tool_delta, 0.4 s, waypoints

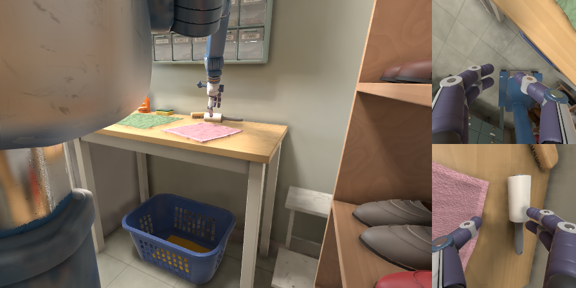R -6 142 1040, 2 91 42, 28 -41 87, 68, tips 0 -43 146, 12 42 147, -12 42 147. L -604 97 863, 0 100 0, 98 0 22, 31, tips 0 25 146, 12 -23 147, -12 -23 147. Camera 1019, 1 29 96, 100 -2 0

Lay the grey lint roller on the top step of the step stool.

R508534526500500498501i500500500m500500500 L500500500500500500500t500500500i500500500m500500500
